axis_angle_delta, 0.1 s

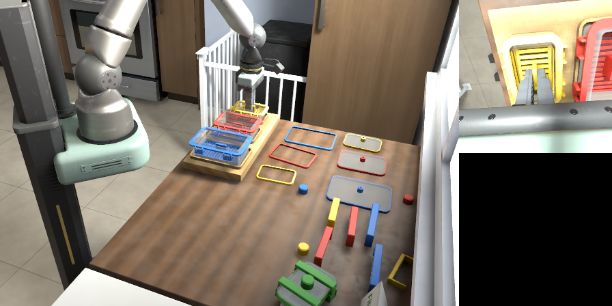R 481 18 66, 0 0 -100, -69 -72 0, 5. Base. Camera -36 -1087 686, 31 78 -55, 93 -37 1

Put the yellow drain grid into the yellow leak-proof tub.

position: 0.0 0.0 -1.0; gripper: 0.0
base: 0.0 0.0 0.0
